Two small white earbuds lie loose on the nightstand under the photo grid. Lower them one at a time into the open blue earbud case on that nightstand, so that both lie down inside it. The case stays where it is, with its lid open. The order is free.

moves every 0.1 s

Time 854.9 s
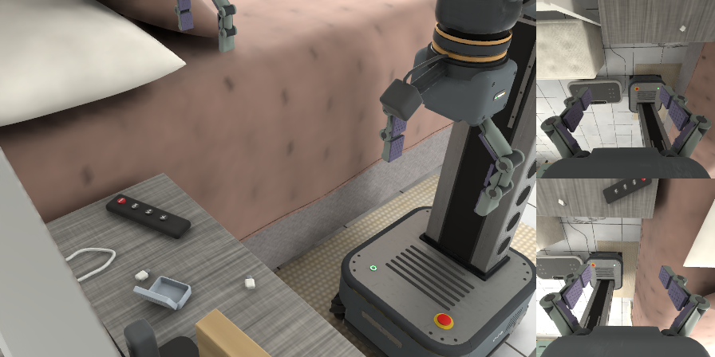C538 R475579443500600500436500577106e535548492 L546582352500600500435500576106e606546403

R501499501500500500483 L501499501
R503497494498497501500 L503499502
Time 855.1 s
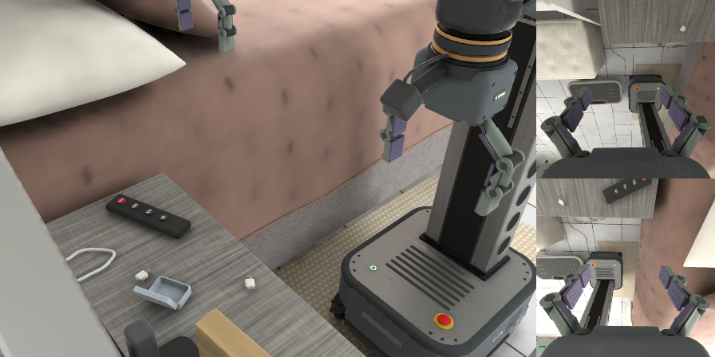C538 R475579443500600500436500577105e535548492 L546582352500600500435500576106e606546403

R506494484496492501466 L505499503
R510490469493486503500 L509499504499500501500
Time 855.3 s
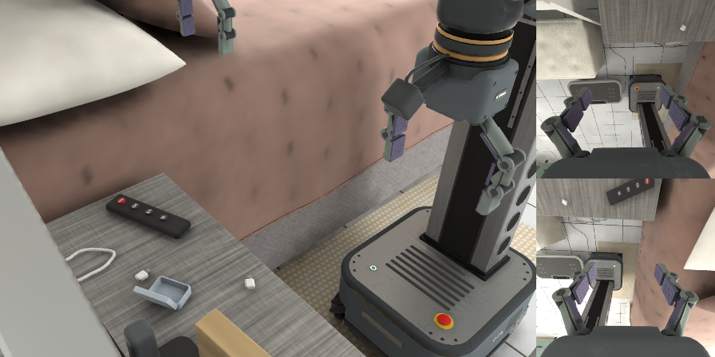C538 R476578441499600498433501574088e536548491 L547582353500600500435500576106e607547404

R514486456491480504461 L512499505499500502500
R517483445488475505500 L515499506498500502500
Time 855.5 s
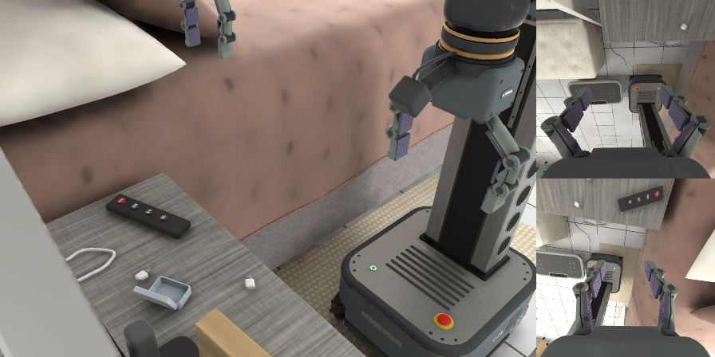C538 R478576434498600493425503566059e537548488 L549582354499600499435500576106e608548404

R520481436486471505472 L517499507498500502500
R522480430484468506500 L518499507498500502500
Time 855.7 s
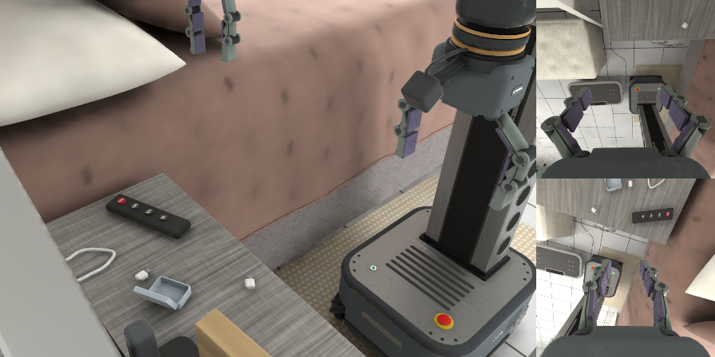C538 R481573424497599486416505554044e540546484 L551582355498600498435500576106e611550406

R522478426483465506483 L519500508498500502500
R523478425483465506500 L519499508499500502500
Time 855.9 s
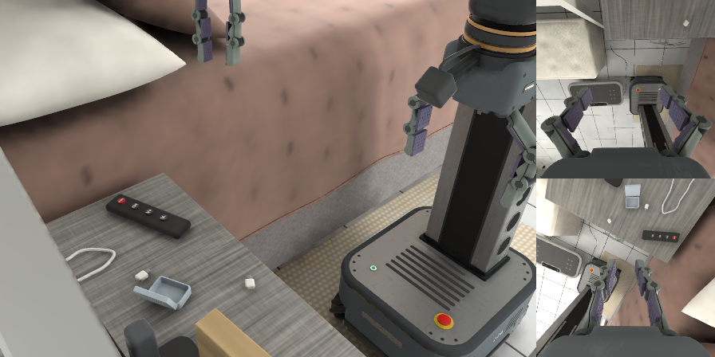C538 R484570412498597477407507537032e542544479 L554582355497600497435501576106e614552407

R522478425483465506500 L519500509499500502500
R521479428484467506500 L519499509499500502500
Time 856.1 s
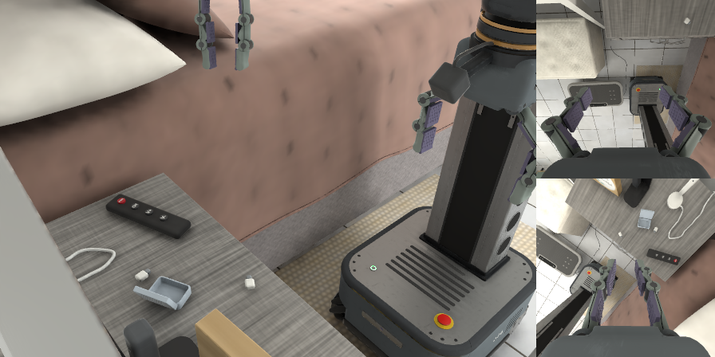C538 R488567401500595469402506519032e543541474 L557582357496600496435500576106e617553408

R519480433484469506500 L518499508
R517482442486473505500 L515499507499500501500
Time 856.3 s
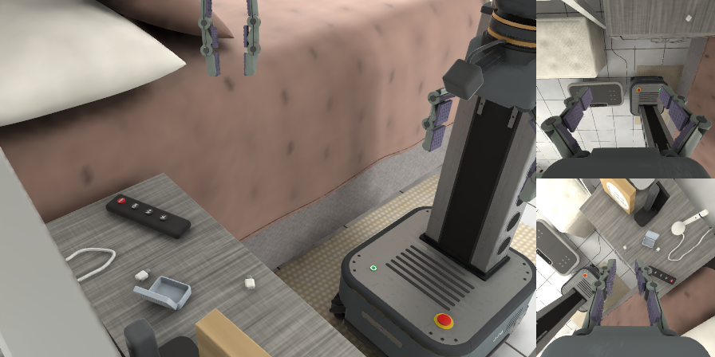C538 R491565390503592462400504502032e543537470 L559582358495600495435500576106e620555409

R514485452488477504500 L512499506499500501500
R510489466491484503500 L509499505499500501500
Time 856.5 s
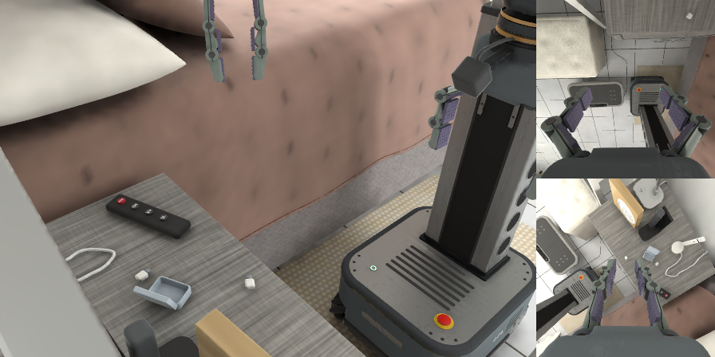C538 R493562382506590457401502489032e542533467 L561582359494600495435500576106e622556409

R506493481494490502500
hold
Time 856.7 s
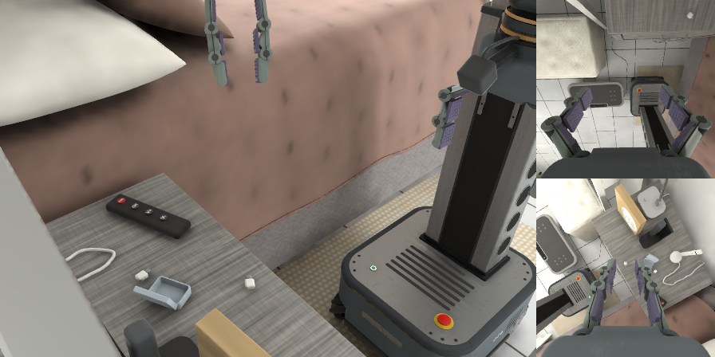C538 R494562379508589455401500484032e541531465 L562582359494600494435500576106e624556410

L501499502
hold
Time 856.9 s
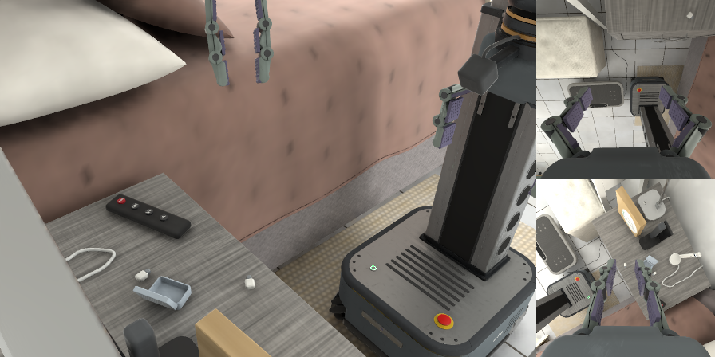C538 R494561379508588454401500483032e541531465 L562582359494600495435500576106e624557410

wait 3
R501498502
R501498503 L501498502
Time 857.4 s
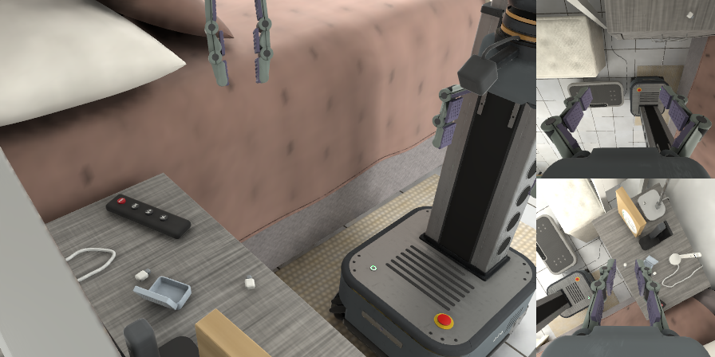C538 R494561379508588454401500483032e541531465 L562582359494600495435500576106e624557410

hold
hold
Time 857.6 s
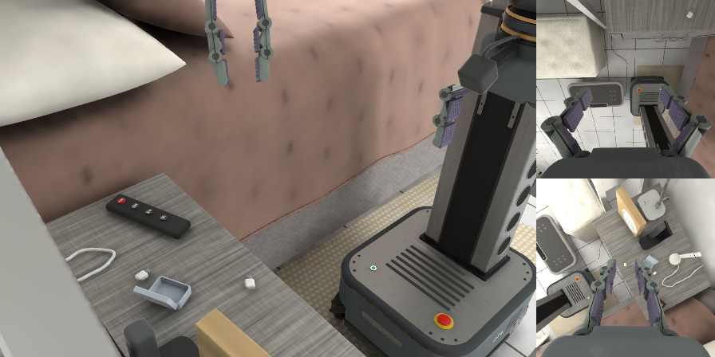C538 R494561379508588454401500483032e541531465 L562582359494600495435500576106e624557410

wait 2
R500500502 L500500501
R500503502e498502500 L500503501e498503500
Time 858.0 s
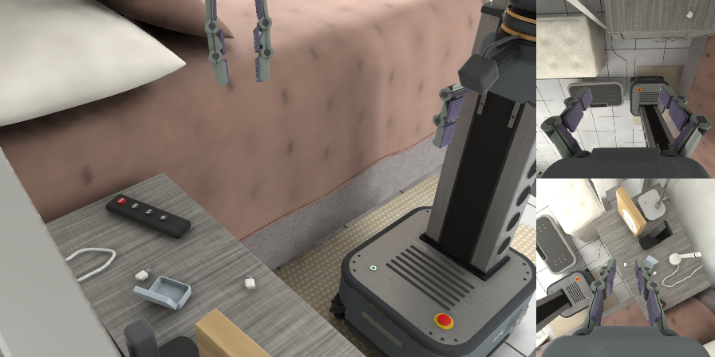C538 R494561379508588454401500483032e541531465 L562582359494600495435500576106e624557410

R501507502e498507500 L500507501e498508500
R501513501e498513500 L500512502e498514499
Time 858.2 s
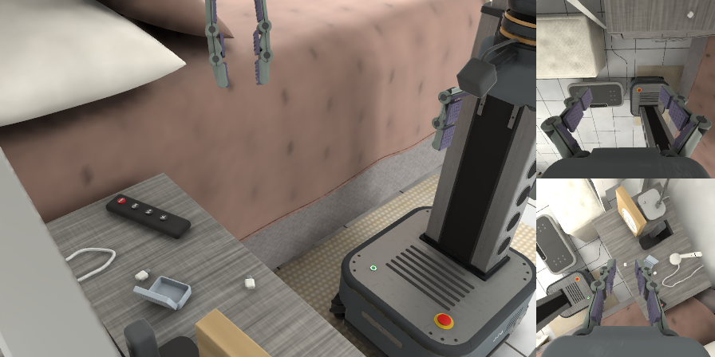C538 R494563379508588454401500483032e541532466 L562584359494600495435500576106e624557410

R501518501e498518499 L501518501e498519499
R501523501e498523499 L500523501e498524499
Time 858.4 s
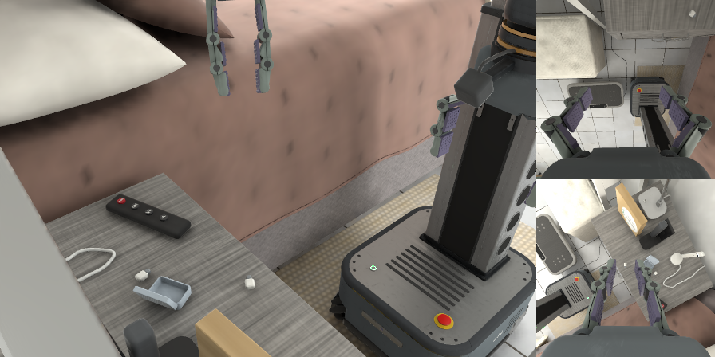C538 R494566379508588454401500483032e541535466 L562586359494600495435500576106e624560410

R500527501e498527500 L500528501e499527500
R500532501e499529500 L500532501e499530501
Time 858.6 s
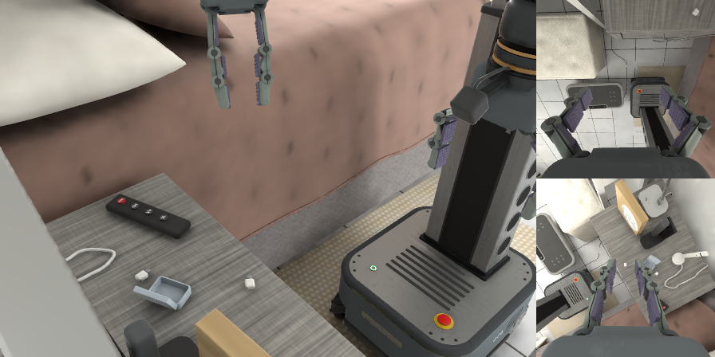C538 R494570379508588454401500483032e541539466 L562591359494600495435500576106e624564410

R500535502e499530501 L501535501e500531501
R501533502e499530501 L501533501e500530501
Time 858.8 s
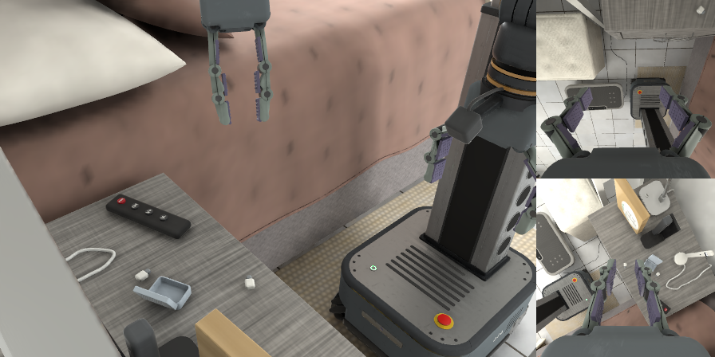C538 R494576379508588454401500483032e541543466 L562597359494600495435500576106e624569410

R501531502e499529500 L501531501e499529500
R501528501e499528500 L501528501e499529500
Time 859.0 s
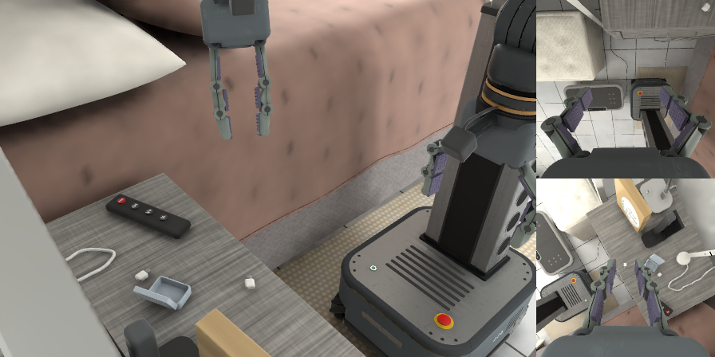C538 R494581379508588454401500483032e541548466 L562602359494600495435500576106e624574410

R501528501e498528500 L501528502e498529500
R501529501e498528500 L500529502e498529500
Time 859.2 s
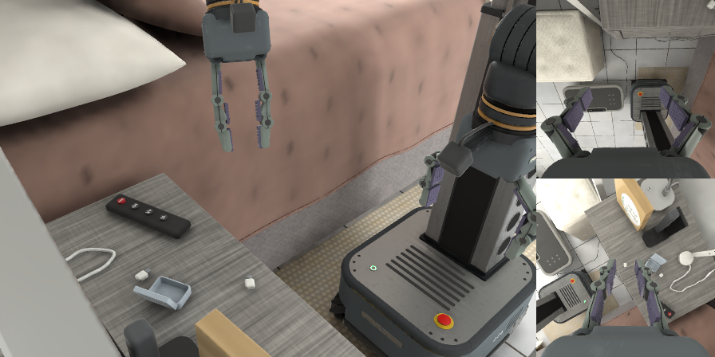C538 R494585379508588454401500483032e541553466 L562606359494600495435500576106e625578410

R500528501e498528500 L500528501e498529500
R500529502e498528500 L500529501e498529499
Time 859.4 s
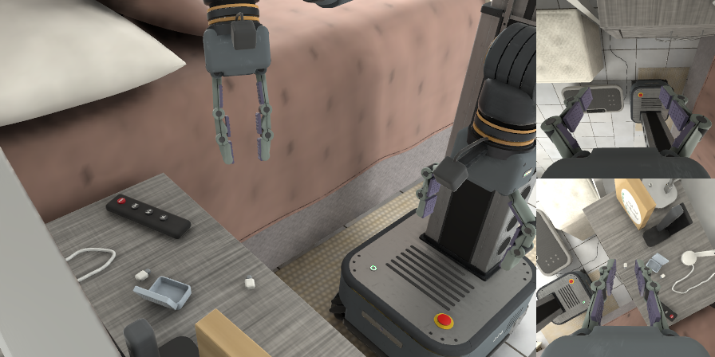C538 R494590379508588454401500483032e541557466 L562611359494600495435500576106e624583410

R500529502e498529500 L500529501e499529499
R501529502e499529500 L501529501e499529499
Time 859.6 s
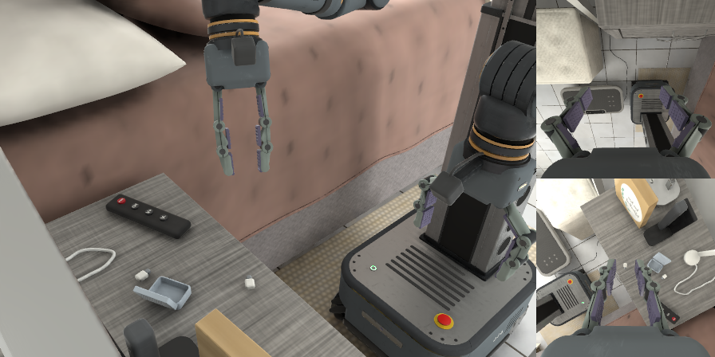C538 R494594379508588454401500483032e541562466 L562615359494600495435500576106e624587410

R501528501e499528500 L501528501e499529499
R501529501e499528500 L501529501e499529500
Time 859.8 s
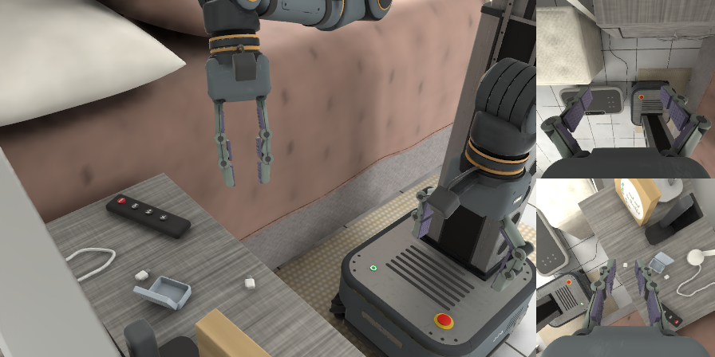C538 R494599379508588454401500483032e541567466 L562620359494600495435500576106e625592410

R501528501e498528500 L500528501e498529500
R500529501e498528500 L500529501e498529500
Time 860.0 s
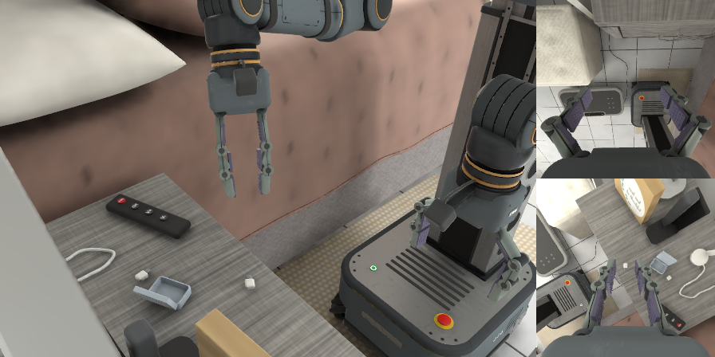C538 R494604379508588454401500483032e541571466 L562624359494600495435500576106e625596410

R500528501e498528500 L500528501e498529500
R500529501e498528500 L500529501e499529500
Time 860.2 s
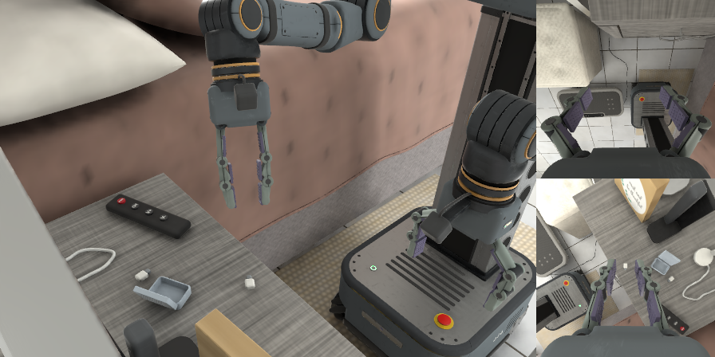C538 R494608379508588454401500483032e541576466 L562629359494600495435500576106e624601410

R500528502e499528500 L500528501e499529499
R501528502e499529500 L501528501e499529500
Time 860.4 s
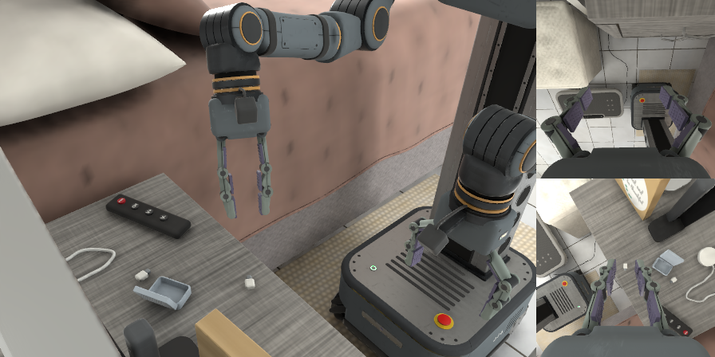C538 R494613379508588454401500483032e541580466 L562634359494600495435500576106e624605410

R501528502e499529500 L501528501e499529500
R501528501e499528500 L501528501e499529500
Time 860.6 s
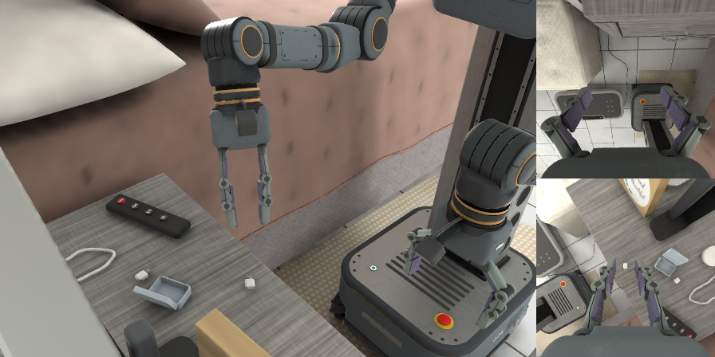C538 R494617379508588454401500483032e541585466 L562638359494600495435500576106e624610410

R501528501e498528500 L500528501e498529500
R500529501e498528500 L500529501e498529500
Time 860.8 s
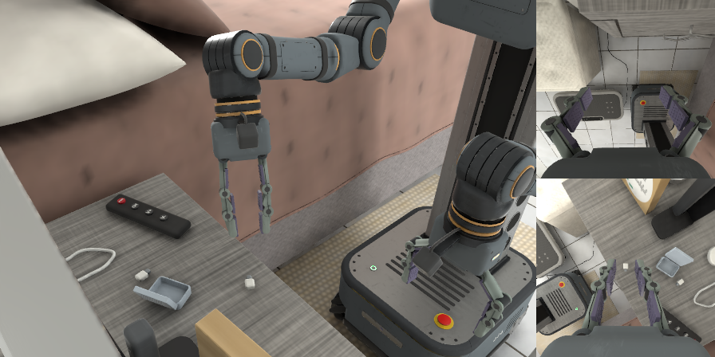C538 R494622379508588454401500483032e541589466 L562643359494600495435500576106e625614410

R500529501e498528500 L500529501e498529500
R500528501e498528500 L500528501e499529499
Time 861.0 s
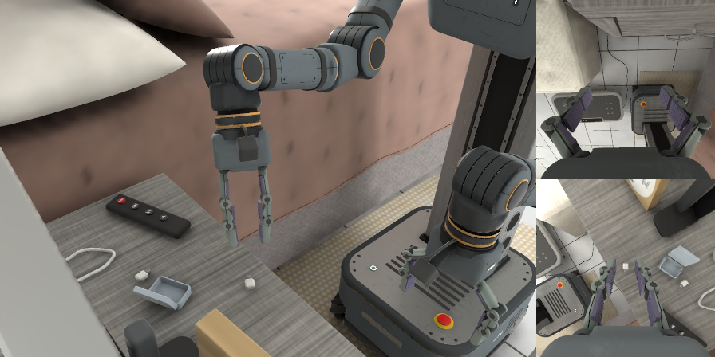C538 R494626379508588454401500483032e541594466 L562647359494600495435500576106e624619410

R500527501e499528500 L500528501e499529499
R501527501e499528500 L500527501e499529499
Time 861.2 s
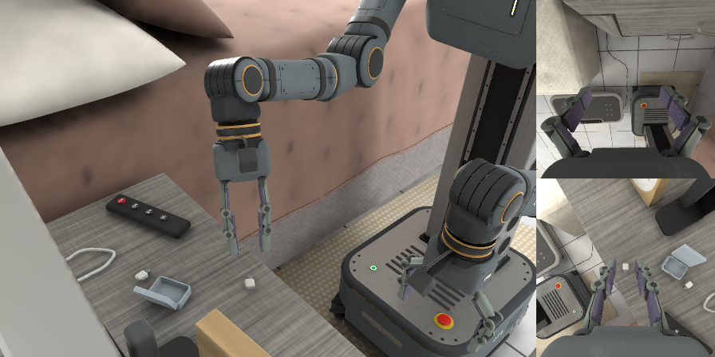C538 R494631379508588454401500483032e541598466 L562652359494600495435500576106e624624410

R501527501e499528500 L501527501e499529499
R501526501e499528499 L501525501e498529499
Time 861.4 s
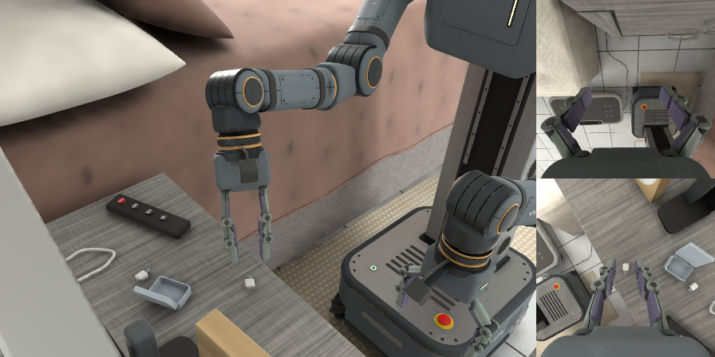C538 R494635379508588454401500483032e541603466 L562656359494600495435500576106e624628410

R500522501e498527499 L501522501e497528498
R500517501e498521499 L500517501e497522498
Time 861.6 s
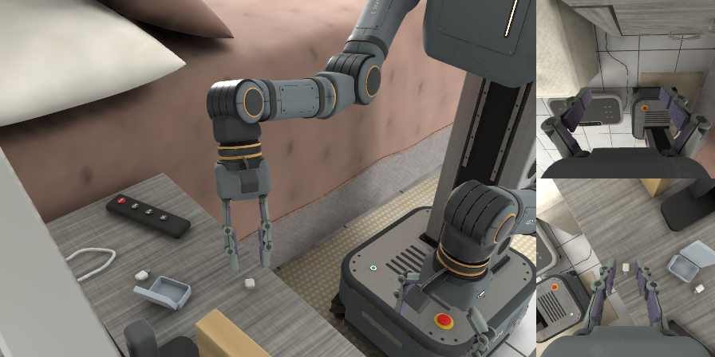C538 R494639379508588454401500483032e541607466 L562660359494600495435500576106e624633410

R500511501e498514499 L500511500e498515498
L500506500
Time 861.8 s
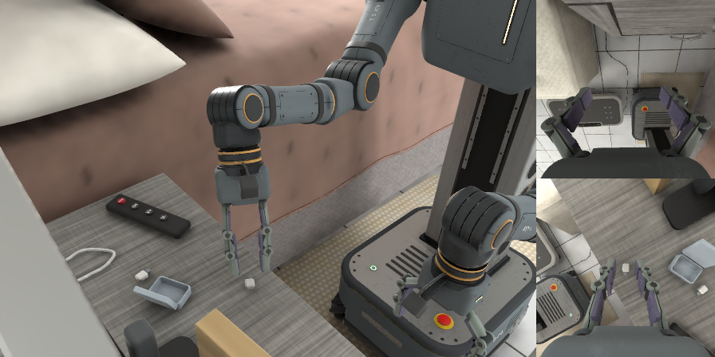C538 R494641379508588454401500483032e541610465 L562661359494600495435500576106e624636410

hold
hold
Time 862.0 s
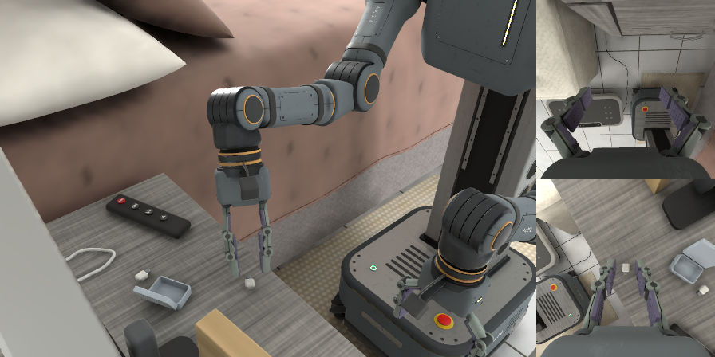C538 R494641379508588454401500483032e541611465 L562662359494600495435500576106e624636410

hold
R500508501
R500515501
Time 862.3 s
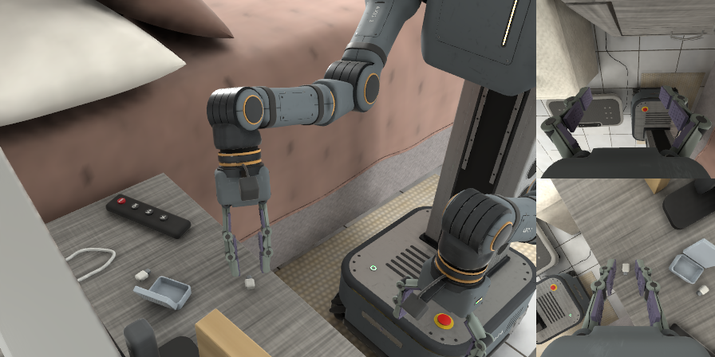C538 R494641379508588454401500483032e541611465 L562662359494600495435500576106e624636410

R500521502
R500521502499501500500
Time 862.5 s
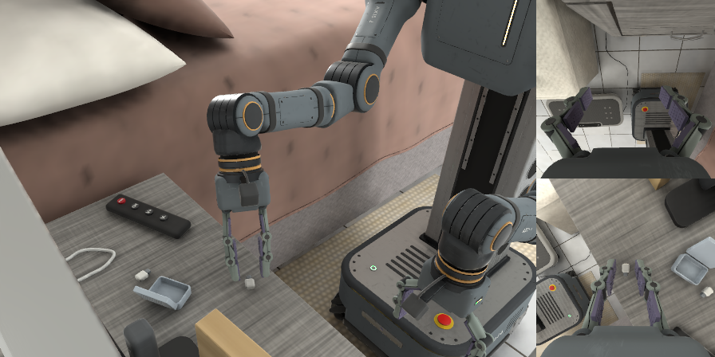C538 R494644379508588454401500483032e541612466 L562662359494600495435500576106e624636410

R500518502
R501513501
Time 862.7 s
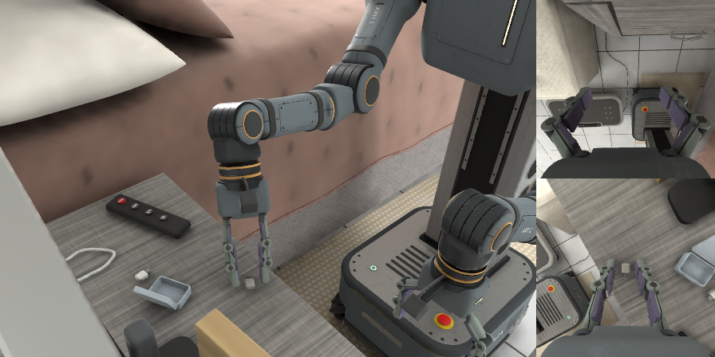C538 R494647379508588454401500484032e541613467 L562662359494600495435500576106e624636410

hold
R501504501
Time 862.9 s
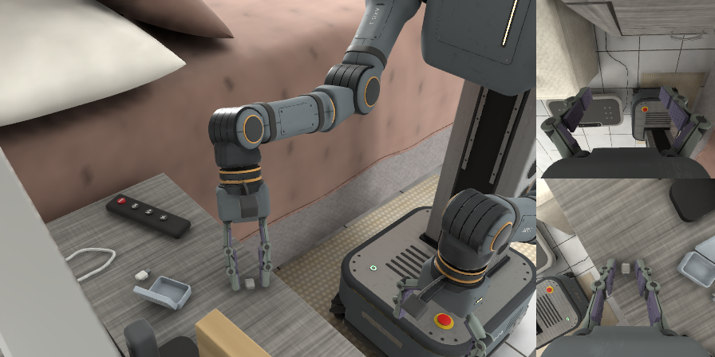C538 R494649379508588453401500484032e542613467 L562662359494600495435500576106e624636410

hold
R500501501500500500477
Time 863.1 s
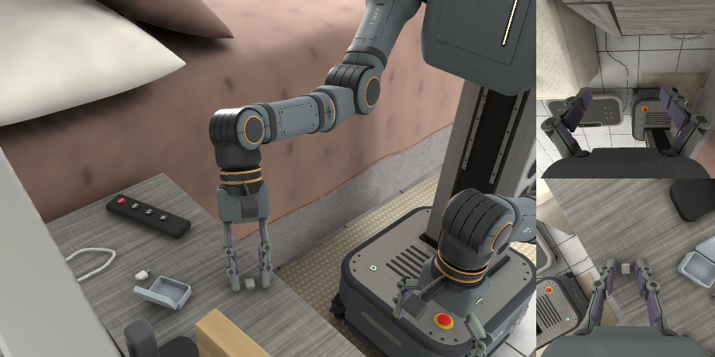C538 R494649379507588453401500484032e542613467 L562662359494600495435500576106e624636410

hold
hold
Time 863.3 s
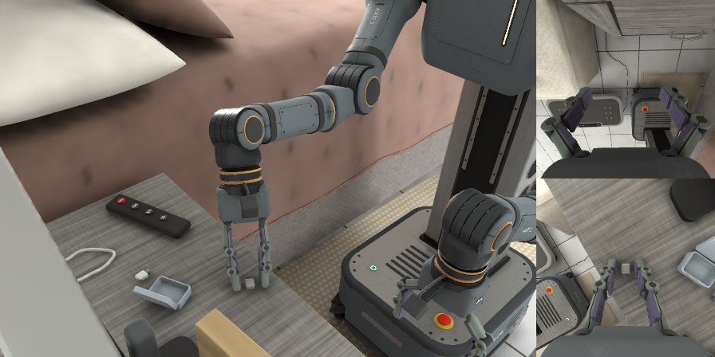C538 R494649379507588453401500484026e542613467 L562662359494600495435500576106e624636410

L500499501
hold
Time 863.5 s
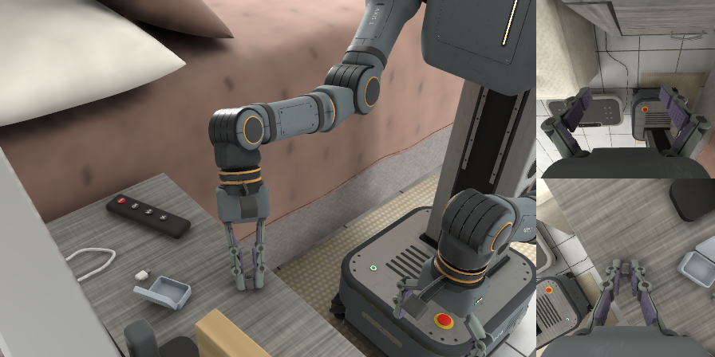C538 R493649379507588453401500484014e542613467 L562662359494600495435500576106e624636410

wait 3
R501495501
R501490501
